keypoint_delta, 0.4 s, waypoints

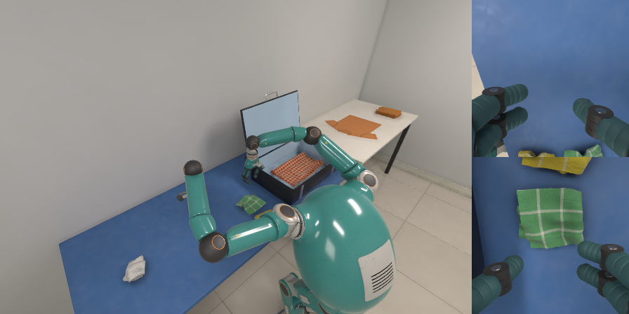R 77 807 978, 0 100 1, -72 1 -70, 48, tips 0 -33 146, 12 32 146, -12 32 147. L -172 760 698, 0 100 1, -46 -1 89, 40, tips 0 29 145, 12 -28 146, -12 -28 146. Base. Camera 1011, -1 56 83, 100 1 0

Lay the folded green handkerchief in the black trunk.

R476653479503499504499500494t500500500i500500500m500500500 L500500500498500504502500496t500500500i500500500m500500500
